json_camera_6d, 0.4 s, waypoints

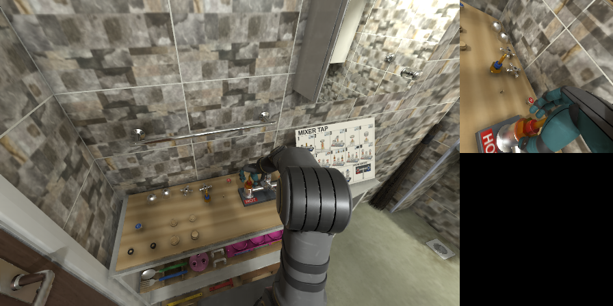R 75 119 737, -1 78 63, -70 -45 55, 38, tips 11 14 104, 21 63 105, 5 66 105. Camera 668, 0 -78 -63
{"arm": {"position": [0.075, 0.119, 0.737], "rotation": [-0.711, 0.434, -0.553, -0.703, -0.455, 0.547], "gripper": 0.038, "thumb": [0.011, 0.014, 0.104], "index": [0.021, 0.063, 0.105], "middle": [0.005, 0.066, 0.105]}}

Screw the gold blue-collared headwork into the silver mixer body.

{"arm": {"position": [0.057, 0.083, 0.706], "rotation": [-0.633, 0.481, -0.607, -0.774, -0.406, 0.486], "gripper": 0.042, "thumb": [0.012, 0.012, 0.105], "index": [0.020, 0.067, 0.105], "middle": [0.005, 0.067, 0.106]}}
